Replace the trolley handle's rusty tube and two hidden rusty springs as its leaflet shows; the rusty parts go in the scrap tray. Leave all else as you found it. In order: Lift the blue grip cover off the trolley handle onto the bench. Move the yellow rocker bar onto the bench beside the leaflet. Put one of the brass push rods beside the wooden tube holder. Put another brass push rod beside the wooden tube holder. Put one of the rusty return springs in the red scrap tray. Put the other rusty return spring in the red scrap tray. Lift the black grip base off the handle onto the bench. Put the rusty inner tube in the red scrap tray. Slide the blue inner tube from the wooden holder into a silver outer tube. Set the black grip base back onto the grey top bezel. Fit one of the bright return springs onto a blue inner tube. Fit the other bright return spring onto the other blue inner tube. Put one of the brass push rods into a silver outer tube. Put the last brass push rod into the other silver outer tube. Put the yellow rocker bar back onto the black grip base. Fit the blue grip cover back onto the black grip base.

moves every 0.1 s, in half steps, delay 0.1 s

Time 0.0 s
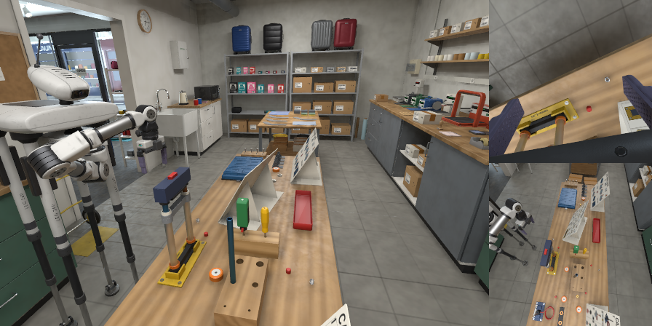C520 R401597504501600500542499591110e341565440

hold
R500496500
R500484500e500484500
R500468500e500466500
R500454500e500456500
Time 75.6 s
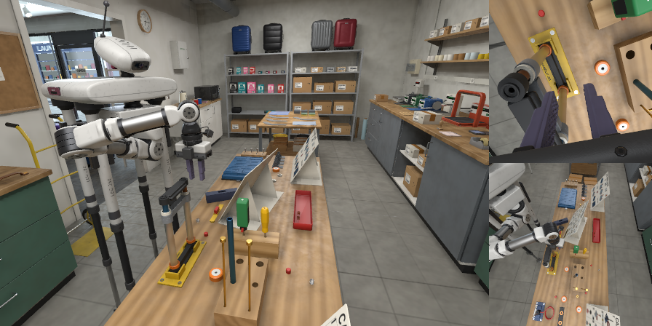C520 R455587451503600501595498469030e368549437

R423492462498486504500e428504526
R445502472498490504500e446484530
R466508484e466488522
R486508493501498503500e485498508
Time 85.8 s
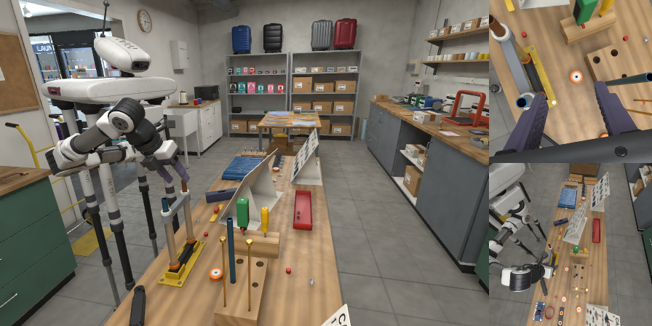C520 R452571422536587534589478460052e358562436

R518424579521528488500
R504442590521528488500
R491466595521528488500
R476502590521530488500e415528540
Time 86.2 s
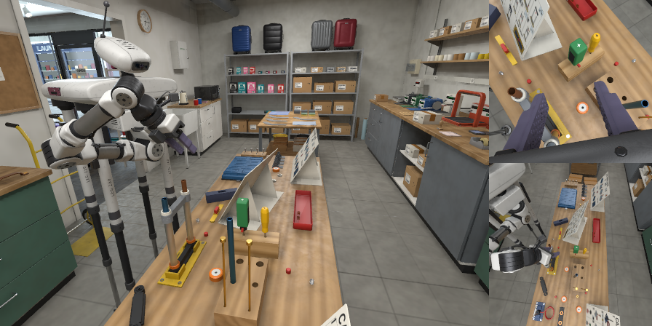C520 R456555439550578538577479440052e353558440

R463536580523530489500e405550548
R460562563523528489500e404568554
R465578547522528486500
R471588533521530488500
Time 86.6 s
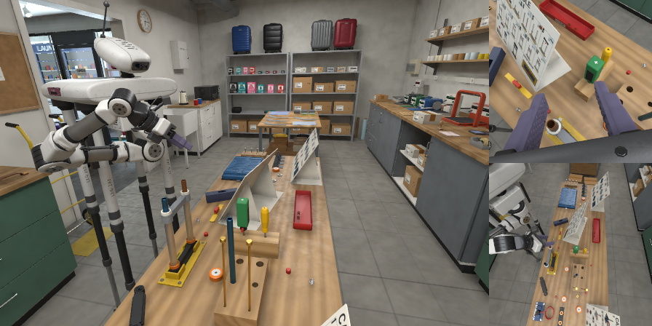C520 R449561456564567536560485421052e334566450

R476590522523530489500
R485592513523528489500
R491590509520526490500e458574566
R496584505512518493500
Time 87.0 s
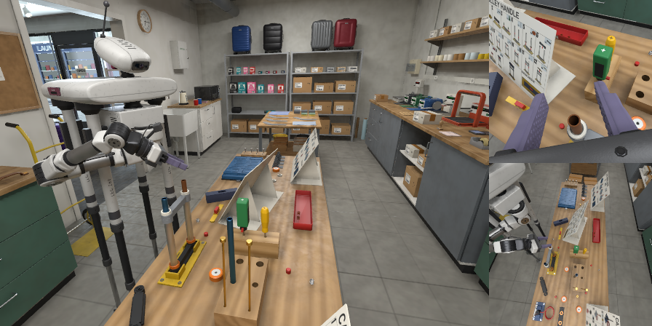C520 R445580461578555531540495408052e319586464

R498576504506512496500e489570539
R499558502e507568519
R500536500
R500516500
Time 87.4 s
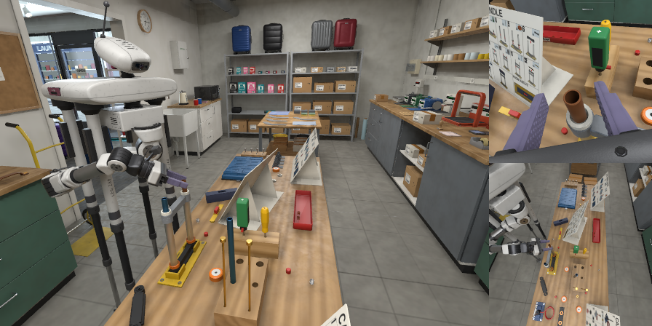C520 R444596462583550526530500405052e316601473

R500504500
hold
hold
R497502496502500501460e504512500
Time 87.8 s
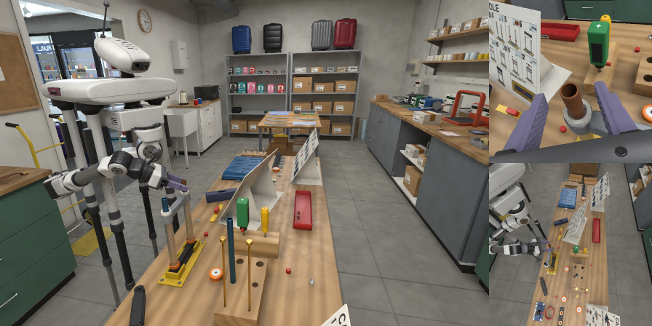C520 R444598462583550526530499405052e316603474

R494502493502500501460e506522501
R496502494500500500460
hold
R500500500500500500463
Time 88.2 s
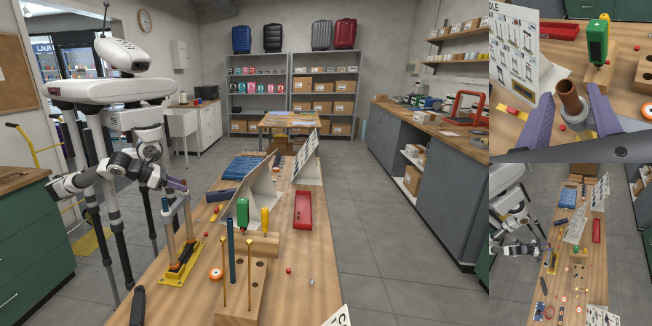C520 R443599461582550526530500405029e317606474

hold
hold
R500496500
R500474500
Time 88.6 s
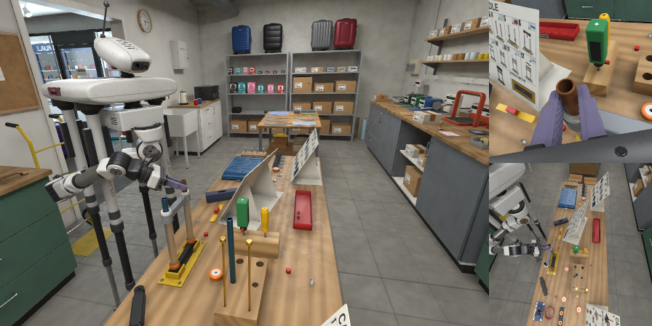C520 R443599461582550526530500405017e317606474

R500446500
R500418500
R501396498
R501388498
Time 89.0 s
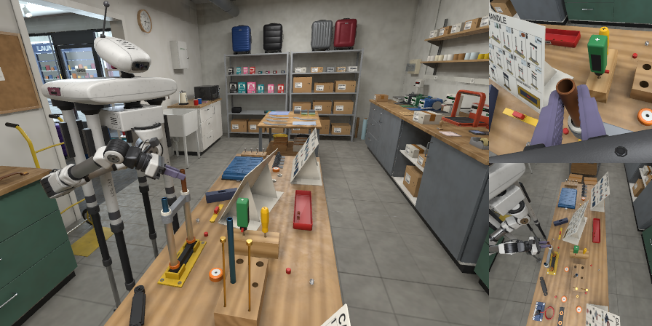C520 R443585461582551526530500405017e318599470

R501386498
R499386497e512422475
R499386497
R501386498
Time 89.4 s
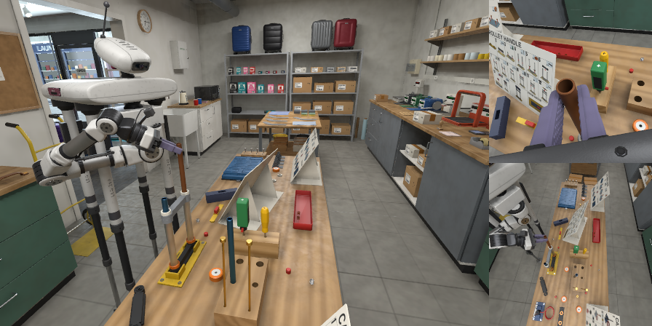C520 R443561461582550527530501405017e320583463

R501386498
R504390497500502500500
R514402493502504501500e527422489
R548452483508510506500e529426489
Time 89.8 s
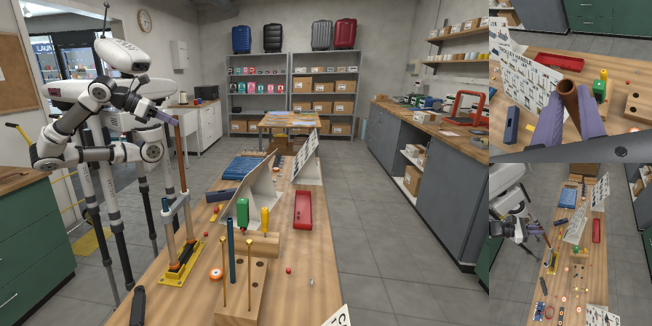C520 R444537461582551526530501405017e326566458

R584508471515516511500e548442474
R601538468517520515500e556450469
R602546470518522517500
R600550476518524517500
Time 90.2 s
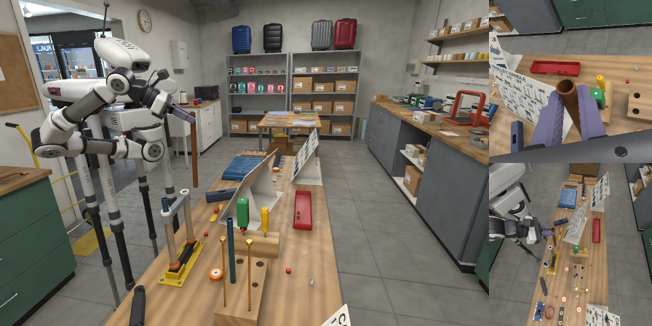C520 R461538455580556523518514403017e335553453

R598554479518524517500e568450477
R597558481520526518500e582476461
R597560486520526518500e594500449
R597564490519524520500e601514448
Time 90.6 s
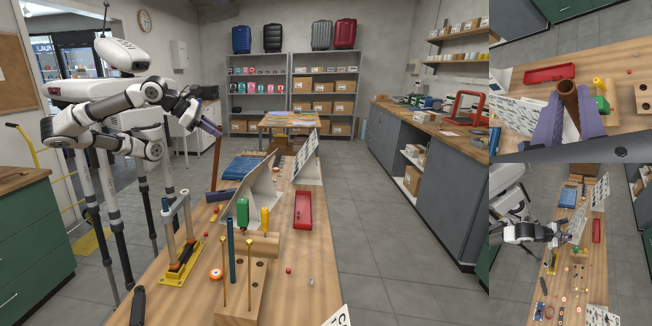C520 R483549451575563518498530405017e351543447

R595566496521524521500e606522452
R593568499522526519500e603516464
R591570503522526519500e600512474
R587572508521526521500e601512481
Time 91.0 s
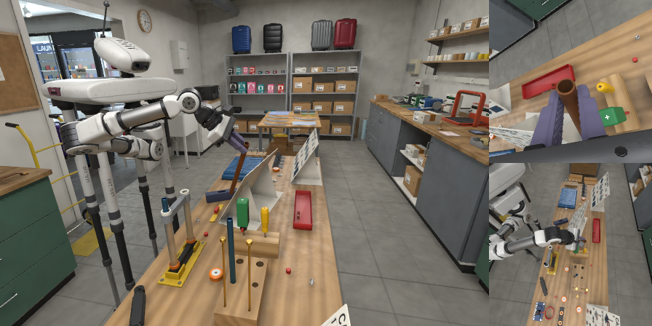C520 R503562450569571517477543413017e373546437

R585576511521526521500e599506491
R584578515521526521500
R579578519521526521500
R575578524521526521500
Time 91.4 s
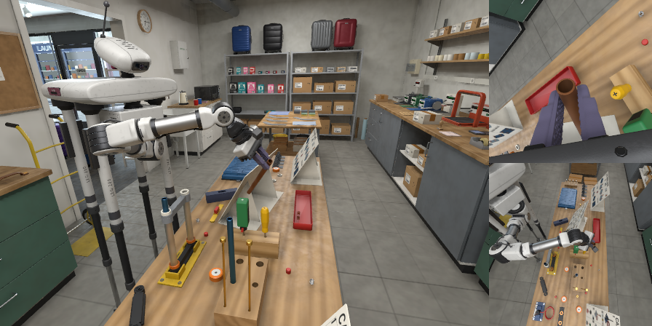C520 R522577453560578517455551427017e394547435

R573580528521526521500
R569582532522526519500
R565582537522526519500
R562584542521526521500
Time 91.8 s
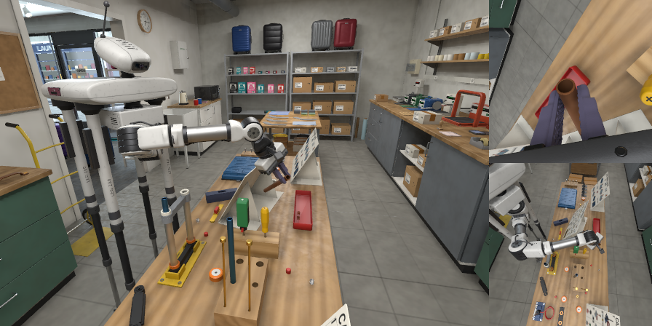C520 R537594459552583520435553446017e415549437

R559584548521526521500
R555584552522526519500
R550586554522524519500
R545586559521524521500
